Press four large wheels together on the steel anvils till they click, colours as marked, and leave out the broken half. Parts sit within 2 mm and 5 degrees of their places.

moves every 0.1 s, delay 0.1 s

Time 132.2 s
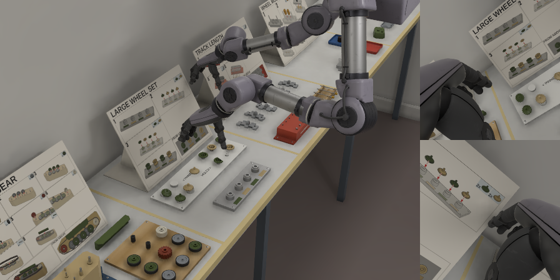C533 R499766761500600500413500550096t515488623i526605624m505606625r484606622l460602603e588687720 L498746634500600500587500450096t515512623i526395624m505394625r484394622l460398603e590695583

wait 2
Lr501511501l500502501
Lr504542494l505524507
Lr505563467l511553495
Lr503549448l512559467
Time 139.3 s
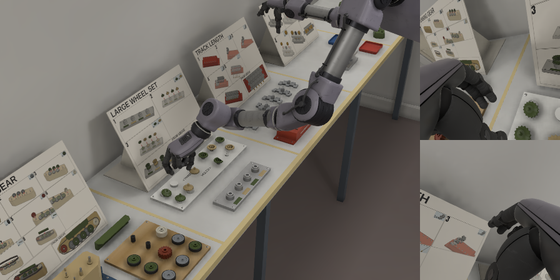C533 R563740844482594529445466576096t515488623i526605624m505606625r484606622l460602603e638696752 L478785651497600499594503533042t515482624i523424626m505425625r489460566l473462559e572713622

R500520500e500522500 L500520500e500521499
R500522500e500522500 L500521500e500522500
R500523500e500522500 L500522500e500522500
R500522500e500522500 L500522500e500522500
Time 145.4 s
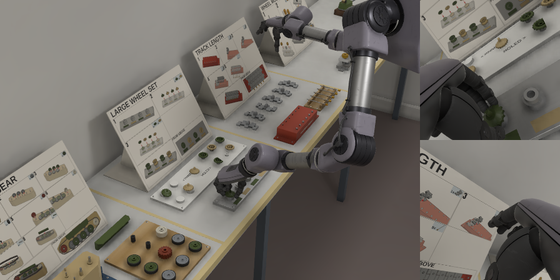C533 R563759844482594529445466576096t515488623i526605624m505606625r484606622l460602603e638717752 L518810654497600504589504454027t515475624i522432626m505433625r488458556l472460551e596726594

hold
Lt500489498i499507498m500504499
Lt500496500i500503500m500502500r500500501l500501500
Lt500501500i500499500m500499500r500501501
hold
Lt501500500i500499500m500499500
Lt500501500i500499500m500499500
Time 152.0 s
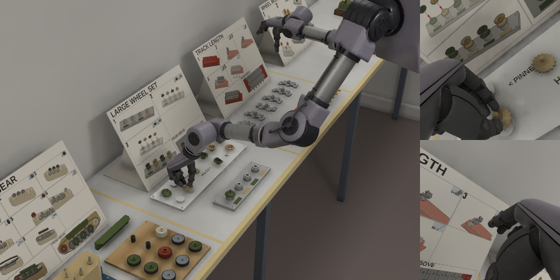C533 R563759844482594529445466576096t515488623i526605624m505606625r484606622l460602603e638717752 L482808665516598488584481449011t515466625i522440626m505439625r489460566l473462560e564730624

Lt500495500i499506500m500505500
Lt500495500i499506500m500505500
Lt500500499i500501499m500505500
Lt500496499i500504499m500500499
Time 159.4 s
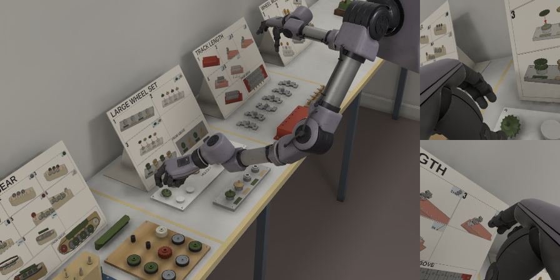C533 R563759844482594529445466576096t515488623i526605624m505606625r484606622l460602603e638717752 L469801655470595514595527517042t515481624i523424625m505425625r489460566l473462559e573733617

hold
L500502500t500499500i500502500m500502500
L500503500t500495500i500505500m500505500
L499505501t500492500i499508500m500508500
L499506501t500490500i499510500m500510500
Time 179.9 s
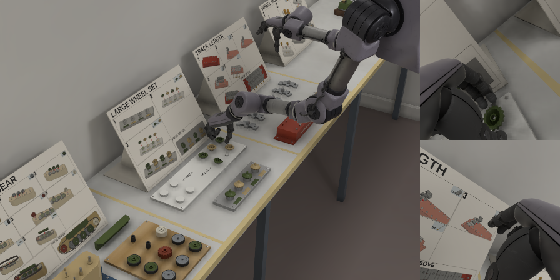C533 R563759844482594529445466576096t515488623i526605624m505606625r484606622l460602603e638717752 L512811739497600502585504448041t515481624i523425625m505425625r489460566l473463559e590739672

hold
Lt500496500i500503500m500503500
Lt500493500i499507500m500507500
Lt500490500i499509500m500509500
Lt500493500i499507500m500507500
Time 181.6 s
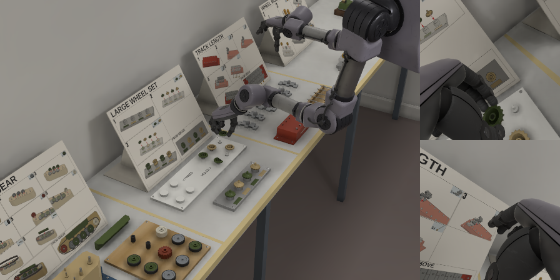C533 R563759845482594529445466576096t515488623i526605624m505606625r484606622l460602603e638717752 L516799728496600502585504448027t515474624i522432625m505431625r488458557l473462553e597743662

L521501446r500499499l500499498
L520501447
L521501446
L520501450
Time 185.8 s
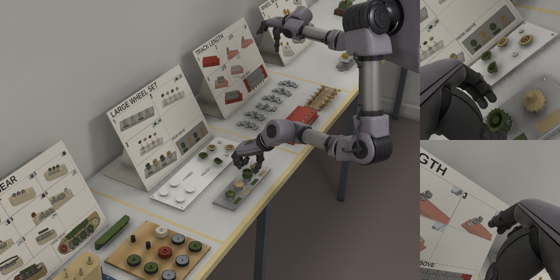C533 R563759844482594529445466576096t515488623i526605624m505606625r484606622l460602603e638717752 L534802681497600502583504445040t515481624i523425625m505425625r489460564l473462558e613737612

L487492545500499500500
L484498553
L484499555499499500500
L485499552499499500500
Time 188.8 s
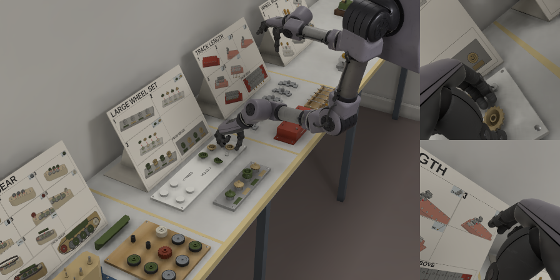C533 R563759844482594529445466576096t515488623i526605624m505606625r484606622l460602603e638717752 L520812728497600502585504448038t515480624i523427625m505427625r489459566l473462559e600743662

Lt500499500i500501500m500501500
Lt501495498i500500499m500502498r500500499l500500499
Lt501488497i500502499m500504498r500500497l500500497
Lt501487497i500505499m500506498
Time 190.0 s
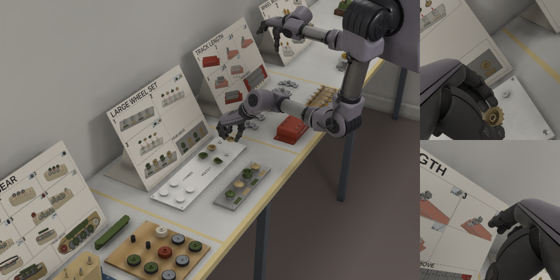C533 R563759845482594529445466576096t515488623i526605624m505606625r484606622l460602603e638717752 L522801725497600502587504452027t514474624i522433625m505432625r488459558l473462554e605744658

L527497457500497500500t502487496r500499499l500499498
L525500458500497500500
L523501462500496500500
L520501467499496500500
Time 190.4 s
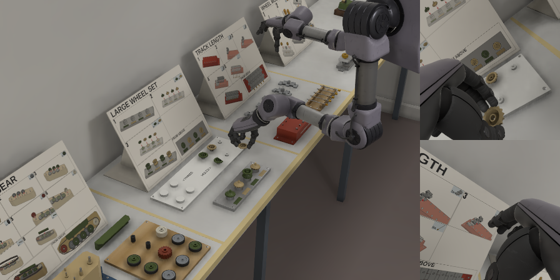C533 R563759844482594529445466576096t515488623i526605624m505606625r484606622l460602603e638717752 L531799710496600502589504456027t515474624i522433625m505432625r488458557l472461552e617744643

L517502473499497499500
L513504478500497500500
L510505484500496500500
L507507490
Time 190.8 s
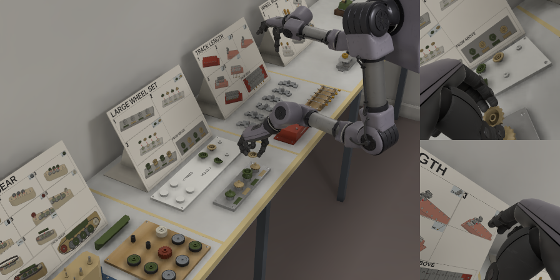C533 R563759844482594529445466576096t515488623i526605624m505606625r484606622l460602603e638717752 L540799696496600501592504461027t515474624i522433625m505432625r488458556l472460551e625742632

L503507496
L500504499500499500500
hold
hold
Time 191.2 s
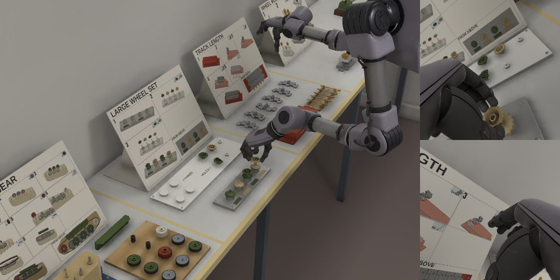C533 R563759844482594529445466576096t515488623i526605624m505606625r484606622l460602603e638717752 L541802693496600501593504463027t515474624i522433625m505432625r488458556l472460551e626741631

L500501501
L501503501500501500500
L501504501
L500505500
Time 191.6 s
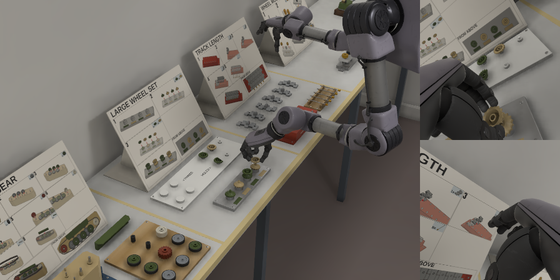C533 R563759844482594529445466576096t515488623i526605624m505606625r484606622l460602603e638717752 L542802693496600501593504463027t515474624i522433625m505432625r488458556l472460551e626741631

L500505500
L500505500
L500504500
L500503500
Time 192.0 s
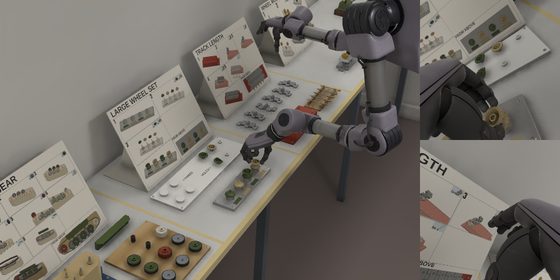C533 R563759844482594529445466576096t515488623i526605624m505606625r484606622l460602603e638717752 L542805693496600501593504463027t515474624i522433625m505432625r488458556l472460551e626741631

L500502500
hold
hold
Lt501491498i500504499m500506498
Lt500497499i500501499m500502499
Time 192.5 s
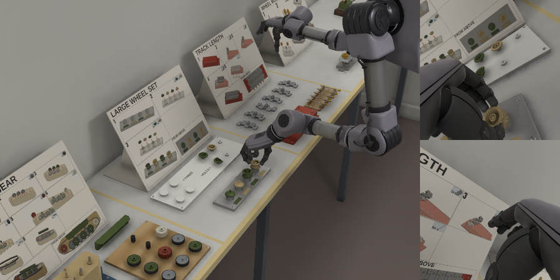C533 R563759844482594529445466576096t515488623i526605624m505606625r484606622l460602603e638717752 L542805693496600501593504463027t515474624i522433625m505432625r488458556l472460551e626741631

Lt500501500i500499500m500499500
hold
Li500499500m500499500
Lt500501500i500499500m500499500
Lt500503500i500497500m500497500
Lt500506500i501494500m500495500r500501503l500501502
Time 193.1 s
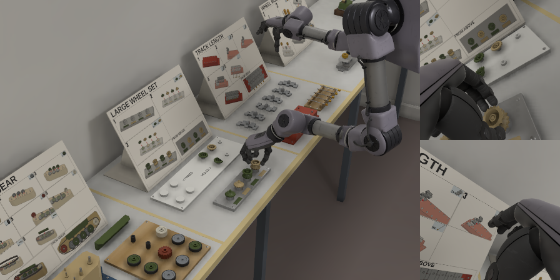C533 R563759844482594529445466576096t515488623i526605624m505606625r484606622l460602603e638717752 L542805693496600501593504463030t515476624i522431625m505430625r488458556l472460551e626741631

Lr500501505l500501504
Lt500502500r500502506l501502505
L500499500r500501505l500501505
L500494500r500501504l500501504
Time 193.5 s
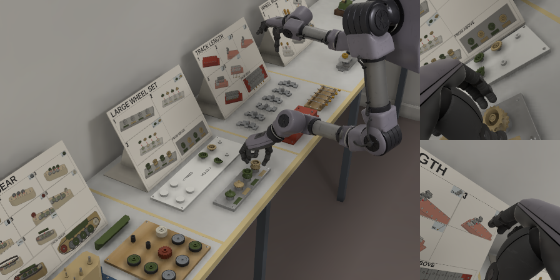C533 R563759844482594529445466576096t515488623i526605624m505606625r484606622l460602603e638717752 L542805693496600501593504463041t515481624i523425625m505425626r489459561l473462555e626741631

L498488501500501500500t500500501r500500503l500500503
L491483507500502500500
L481482515500503500500
L469487526500503500500
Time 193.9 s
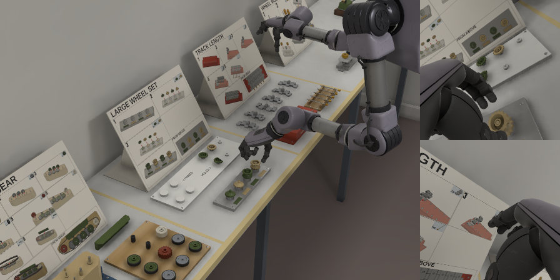C533 R563759844482594529445466576096t515488623i526605624m505606625r484606622l460602603e638717752 L541801694496600501592504462041t515481625i523425625m505425626r489460566l473462559e625741631

L461495533500504500500
L457499536500504500500
L457499536500503500500
L459499535500503500500
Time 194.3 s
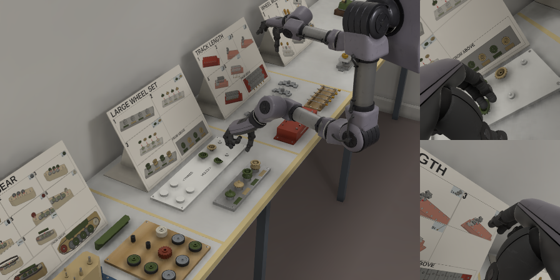C533 R563759844482594529445466576096t515488623i526605624m505606625r484606622l460602603e638717752 L528798705497600501590504457041t515481625i523425625m505425626r489460566l473462559e610745642

L463499531500503500500
L467501527500503501500
L473503523500504501500
L481508516500504500500
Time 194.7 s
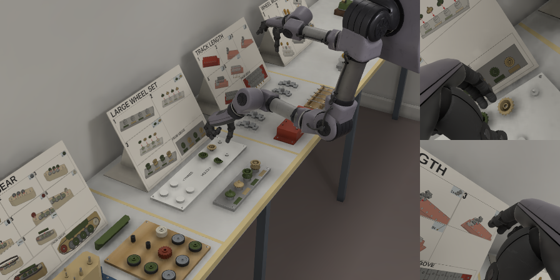C533 R563759844482594529445466576096t515488623i526605624m505606625r484606622l460602603e638717752 L511798719497600501588503453041t515481625i523425625m505425626r489460566l473462559e594743655

L487512511501503500500
L494512505501502500500
L499509501
L500505500500501501500
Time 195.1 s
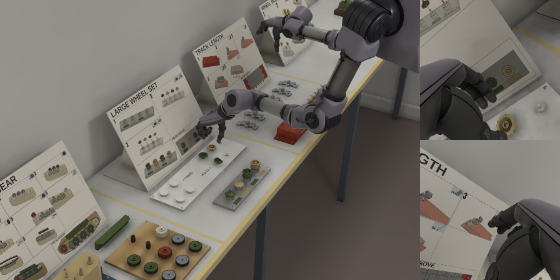C533 R563759844482594529445466576096t515488623i526605624m505606625r484606622l460602603e638717752 L504802726497600502586503449041t515481625i523425625m505425626r489460566l473462559e587741661

hold
hold
hold
L500504500
L501509500
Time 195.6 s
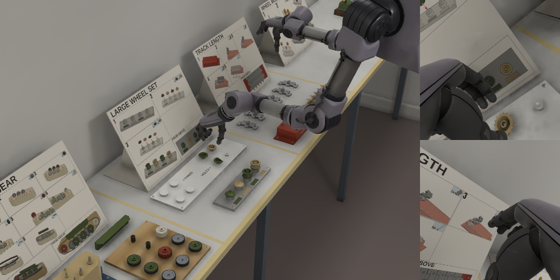C533 R563759844482594529445466576096t515488623i526605624m505606625r484606622l460602603e638717752 L504803726496600502585504448041t515481625i523425625m505425626r489460566l473462559e587741661

L501513500
L500515500
L500513500
L500509500
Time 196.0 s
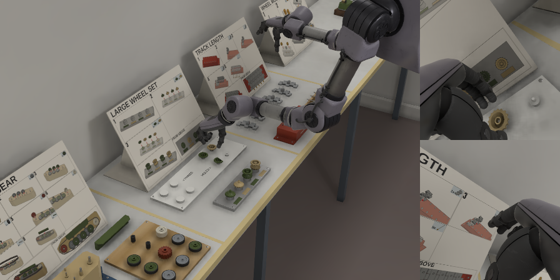C533 R563759844482594529445466576096t515488623i526605624m505606625r484606622l460602603e638717752 L504808726497600502585504448041t515481625i523425625m505425626r489460566l473462559e587741662

L500505500
hold
hold
hold
Lt500495500i500503500m500504500
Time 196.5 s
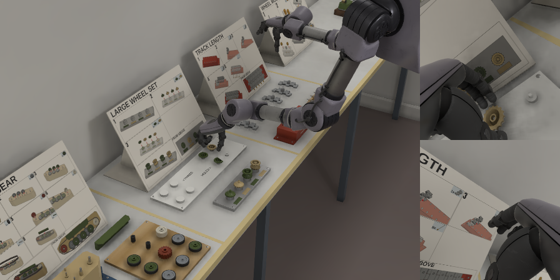C533 R563759844482594529445466576096t515488623i526605624m505606625r484606622l460602603e638717752 L504811726496600502585504448041t515481625i523425625m505425626r489460566l473462559e586741663

Lt500492500i499507500m500507500
Lt500489500i499509500m500510500
Lt500494500i499507500m500506500
Lt500497499i500501500m500501499
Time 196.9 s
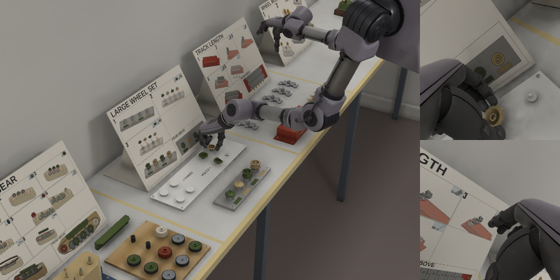C533 R563759844482594529445466576096t515488623i526605624m505606625r484606622l460602603e638717752 L504811726496600502585504448029t515475625i522431626m505431626r489460566l473462559e586741663

Lt501491497i500502499m500503498r500500499
Lt501486496i500504498m500506497r500500497l500500497
Lt501483495i499507498m500508497
L500496500t501485496r500500497
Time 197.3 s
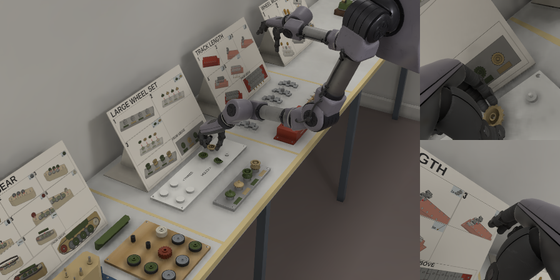C533 R563759844482594529445466576096t515488623i526605624m505606625r484606622l460602603e638717752 L504811726496600502585504448028t515474624i522431625m505431625r489460564l473462559e586741663

L500490500r500500497l500500498
L501482497l500500498
L503473492r500500497l500500498
L508473480l500499498
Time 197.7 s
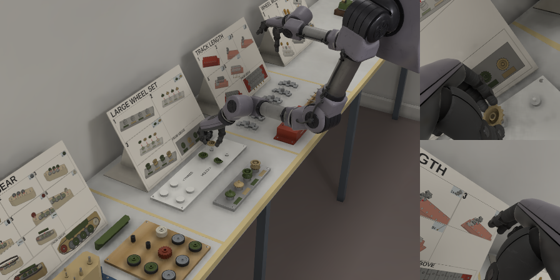C533 R563759844482594529445466576096t515488623i526605624m505606625r484606622l460602603e638717752 L504805725496600502585504448027t515473624i522431625m505431625r489460560l473462555e587741661

L514483463r500499497l500499498
L519494450
L522499445r500499498l500499498
L522500445
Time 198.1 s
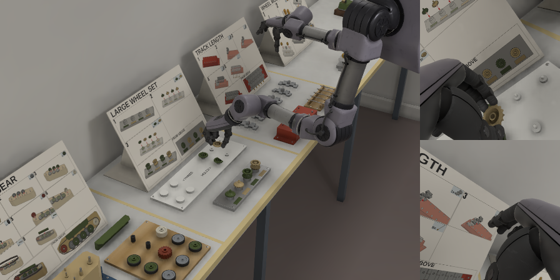C533 R563759844482594529445466576096t515488623i526605624m505606625r484606622l460602603e638717752 L510799709496600502585504448027t515473624i522431625m505431625r488459557l473461553e593744646

L520501447
L520501448r500499499l500499499
L519501450
L517500455
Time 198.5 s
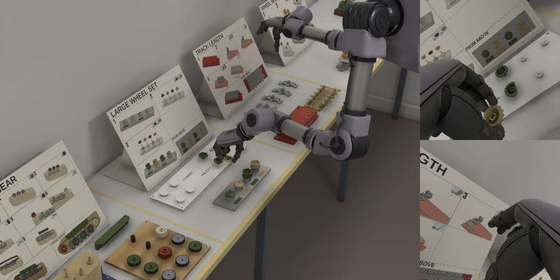C533 R563759844482594529445466576096t515488623i526605624m505606625r484606622l460602603e638717752 L518799689496600502585504448027t515473624i522431625m505431625r488458556l472460551e600740620

L515500461
L512502469
L510505476
L507507483
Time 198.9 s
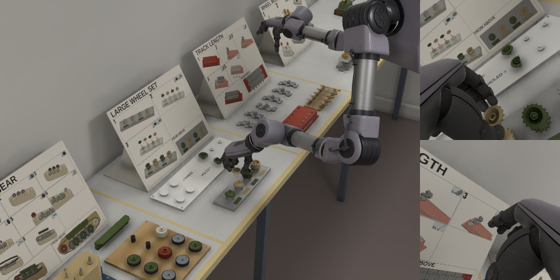C533 R563759844482594529445466576096t515488623i526605624m505606625r484606622l460602603e638717752 L525799671496600502585504448027t515473624i522431625m505431625r488457556l472460551e602732602

L504508490
L501506497
L500503500
hold
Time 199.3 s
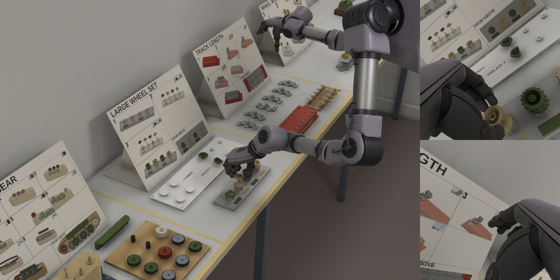C533 R563759844482594529445466576096t515488623i526605624m505606625r484606622l460602603e638717752 L526802667496600502585504448027t515473624i522431625m505431625r488457556l472460551e603730598

hold
L500501500
L500503500500501500500
L500504499
L500505499
L501505500
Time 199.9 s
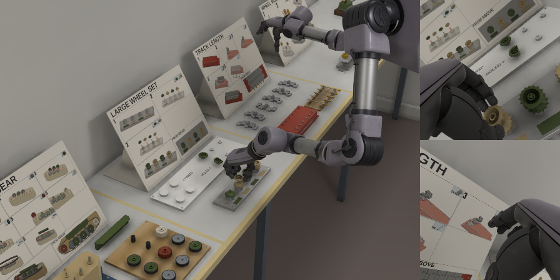C533 R563759844482594529445466576096t515488623i526605624m505606625r484606622l460602603e638717752 L526803667496600502585504447027t515473624i522431625m505431625r488457556l472460551e603730599

L501505501
L500504500
L499504500
hold
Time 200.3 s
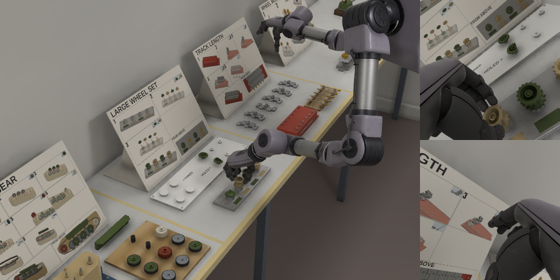C533 R563759844482594529445466576096t515488623i526605624m505606625r484606622l460602603e638717752 L526805667496600502585504447027t515473624i522431625m505431625r488457556l472460551e604731600

hold
hold
hold
Lt501493498i500504499m500504499
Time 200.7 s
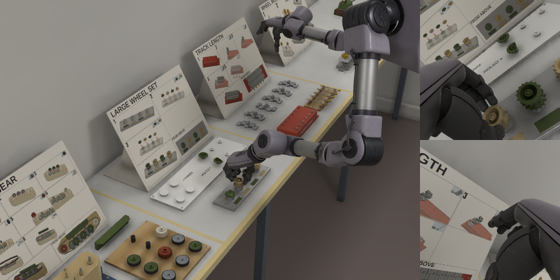C533 R563759844482594529445466576096t515488623i526605624m505606625r484606622l460602603e638717752 L526806667496600502585504447027t515474624i522432625m505431625r488457556l472460551e604731600

Lt499500500i500501500m500501500
Lt500501500i500499500m500499500
hold
Li500498500m500499500
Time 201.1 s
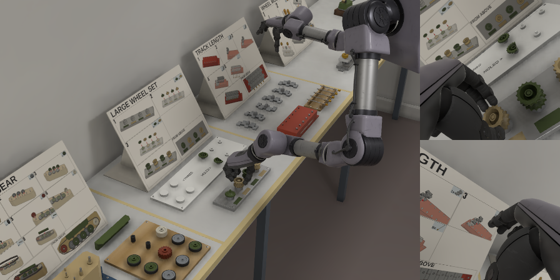C533 R563759844482594529445466576096t515488623i526605624m505606625r484606622l460602603e638717752 L526806667496600502585504447030t514476624i522431625m505430625r488457556l472460551e604731600

Lt500501500m500499500
Lt500505500i500495500m500495500r500500501
Lt500507500i500495500m500494500r500502505l500501504
Lt501505500m500496500r500501505l501503505
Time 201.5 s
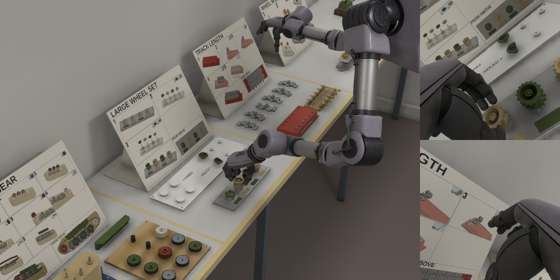C533 R563759844482594529445466576096t515488623i526605624m505606625r484606622l460602603e638717752 L526806667496600502585504447037t514479624i523427625m505427625r488458556l472460551e604731600

Lt501502500i500499500m500499500r500501505l501502506
L500497500m500501500r500501505l500501505
L500492500r500501505
L497486504
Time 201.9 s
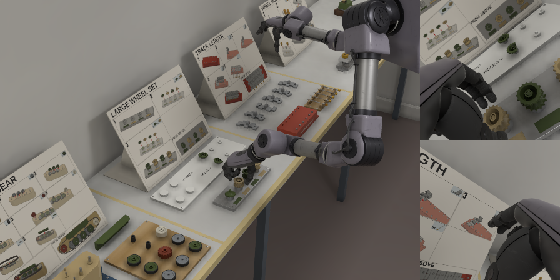C533 R563759844482594529445466576096t515488623i526605624m505606625r484606622l460602603e638717752 L526805667496600502585504447042t515482624i523425625m505425625r489460563l473462558e604731600

L493482511l500500501
L485483522
L477490533
L472497541
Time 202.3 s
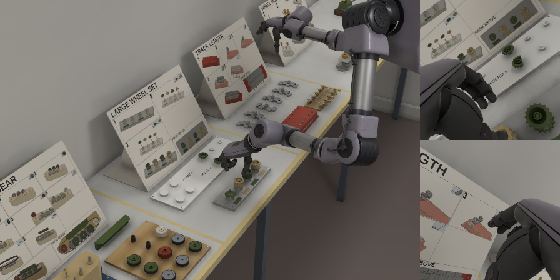C533 R563759844482594529445466576096t515488623i526605624m505606625r484606622l460602603e638717752 L523799672496600502585504447042t515482624i523425625m505425625r489460566l473462559e601732601

L471499544
L471500545
L471500544500499500500
L473500541
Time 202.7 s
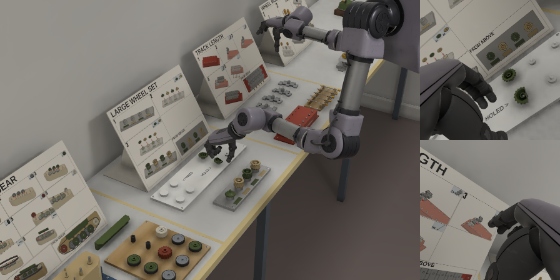C533 R563759844482594529445466576096t515488623i526605624m505606625r484606622l460602603e638717752 L510798692497600502585504447042t515482624i523425625m505425625r489460566l473462560e593740622

L474499538
L478500533
L481502528
L485506522
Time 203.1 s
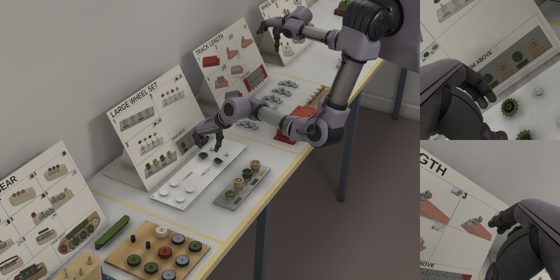C533 R563759844482594529445466576096t515488623i526605624m505606625r484606622l460602603e638717752 L500799707497600502585503448042t515482624i523425625m505425625r489460566l473462560e586742641

L490509515
L495511508
L498510503
L500506501
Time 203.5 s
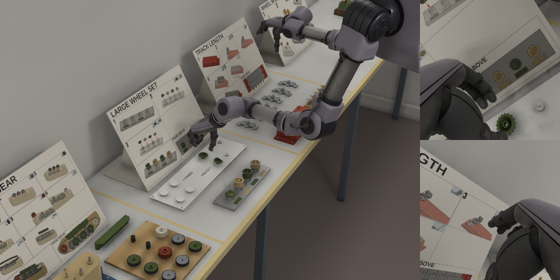C533 R563759844482594529445466576096t515488623i526605624m505606625r484606622l460602603e638717752 L496802713497600502585504448042t515482624i523425625m505425625r489460566l473462560e582741650

hold
L500501500
hold
L500500500
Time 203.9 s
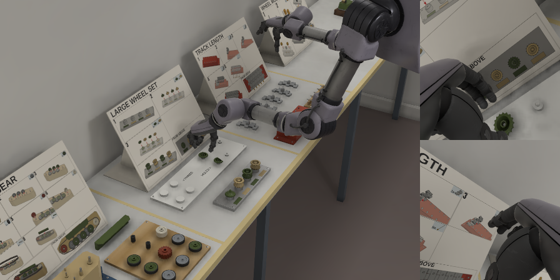C533 R563759844482594529445466576096t515488623i526605624m505606625r484606622l460602603e638717752 L496803713497600502585504448042t515482624i523425625m505425625r489460566l473462560e582741651

L500502500
L500507499
L500511500
L500515500
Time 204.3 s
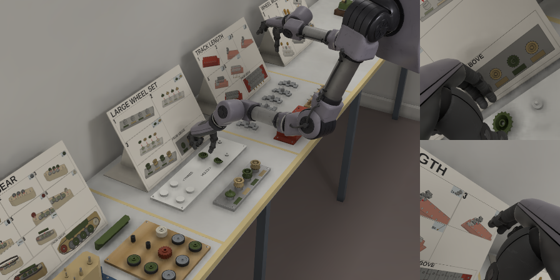C533 R563759844482594529445466576096t515488623i526605624m505606625r484606622l460602603e638717752 L496805713497600502585504448042t515482624i523425625m505425625r489460566l473462560e582741651

L500515500
L500511500
L500506500
L500503500
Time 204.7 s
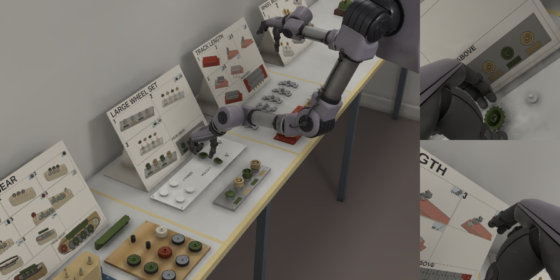C533 R563759844482594529445466576096t515488623i526605624m505606625r484606622l460602603e638717752 L496810713497600502585504448042t515482624i523425625m505425625r489460566l473462560e581741653

hold
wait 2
Lt500496500i500503500m500504500
Lt500493500i499506500m500507500
Lt500490500i499509500m500510500
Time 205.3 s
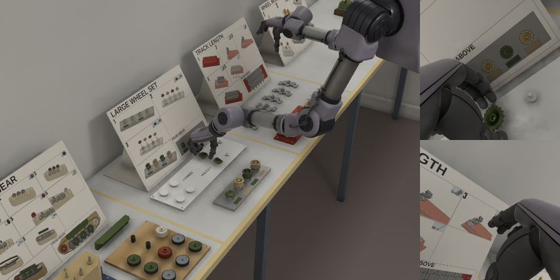C533 R563759844482594529445466576096t515488623i526605624m505606625r484606622l460602603e638717752 L496811713497600502585504448040t515481624i523426625m505426625r489460566l473462560e581741654

Lt500490500i499510500m500505500
Lt500501500i500505500m500500499
Lt500496499i500501500m500503499
Lt501489497i500502499m500506498r500500498l500500498
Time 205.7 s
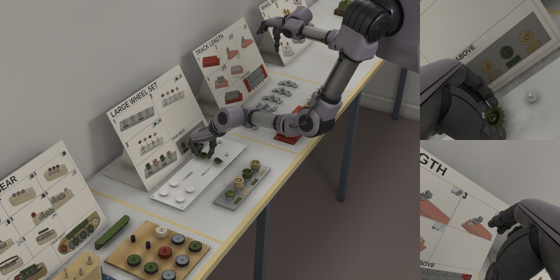C533 R563759844482594529445466576096t515488623i526605624m505606625r484606622l460602603e638717752 L496811713497600502585504448029t515476625i522433626m505431626r489460566l473462560e581741654

Lt501487497i500503499r500500497
L500497500t501489497r500500497l500500497
L500491500t501489497i500506498m500507498r500500497
L501481497t501489498r500500497l500500498
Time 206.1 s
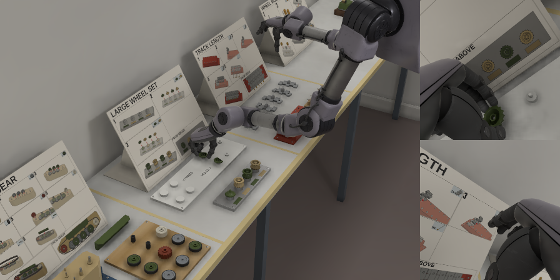C533 R563759844482594529445466576096t515488623i526605624m505606625r484606622l460602603e638717752 L496811713497600502585504448028t515475624i522432626m505432626r489460563l473462557e581741653

L502471492t501488498r500500497l500500498
L507472480m500507498r500499497l500500498
L515484463t501485497m500507498r500499497l500499498
L520494450t501484496i500506499m500508498l500499498
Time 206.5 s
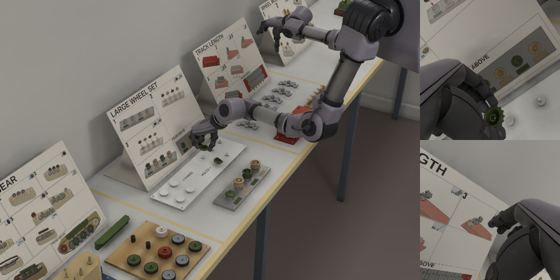C533 R563759844482594529445466576096t515488623i526605624m505606625r484606622l460602603e638717752 L497802711496600502585504448027t515475625i522433625m505433625r489460560l473462555e583742646

L522499445m500509497r500499498l500499498
L521500445i499507498l500499498
L521500446r500499499
L521500447
